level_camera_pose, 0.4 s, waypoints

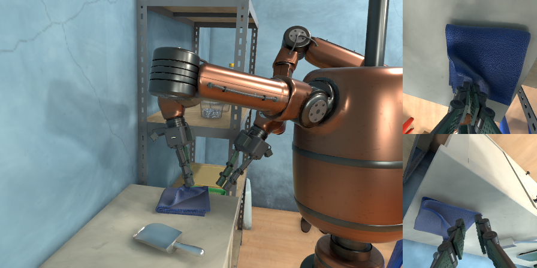R 93 408 983, -53 81 -25, 61 15 -78, 20. L -25 406 987, 25 95 -17, 25 11 96, 4. Camera 1296, 1 24 97, 100 -4 0
R523602496447581475561515422020 L494602497525595483525511596004

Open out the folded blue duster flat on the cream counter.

R511604493455589490523500403020 L476596503511599492543503590006
